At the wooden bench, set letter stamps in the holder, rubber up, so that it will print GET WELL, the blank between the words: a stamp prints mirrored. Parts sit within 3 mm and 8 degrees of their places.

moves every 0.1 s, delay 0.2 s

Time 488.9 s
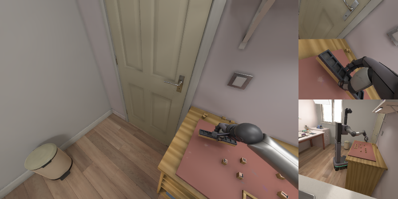C540 R584625324499600500534501594027t513520604i520559605m506559605r492536547e605584232 E500540

R496525501501500499500
R497520501
R499516500
R499511500
R499507500
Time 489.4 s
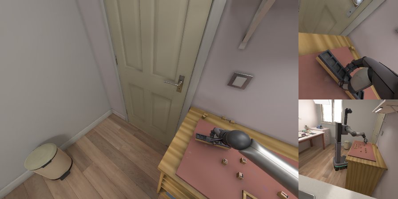C540 R583635324501600501534499594027t513520604i520559605m506559605r492536547e605584233 E500540

hold
hold
R499500500
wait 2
Rt501509498i500496499m499495499
Rt501500500i500500501m500499500
Rt500499500i500502500m500502500
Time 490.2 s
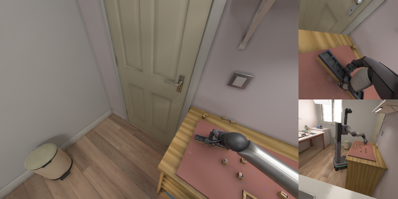C540 R583638325501600501534499594027t513520604i520559605m506559605r492536547e606584233 E500540

Rt500498500i500503500m500503500
Rt500497500i500504500m500504500
R499499500t500492500i500507500m500508500r500499502
R499495500t500487500i500512500m500512500r500499504
R499489500r500499504
